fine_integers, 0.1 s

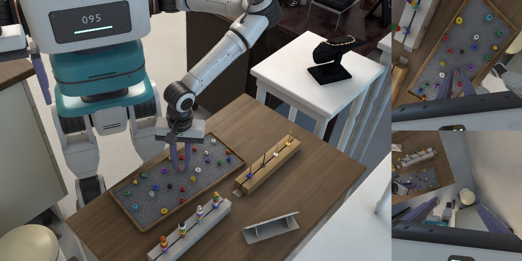R 425 -200 384, 0 0 -100, 0 -100 0, 128. L 403 160 32, 0 -1 -100, -39 -92 1, 25. Camera 1153 -35 966, -66 21 -72, 30 95 0
42548,-20005,38404,-31414,0,2,12800,40335,15961,3208,30727,-6211,-43,2465

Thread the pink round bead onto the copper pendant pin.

42548,-20013,38398,-31414,19,6,12800,40334,15958,2208,30733,-6222,-23,2465
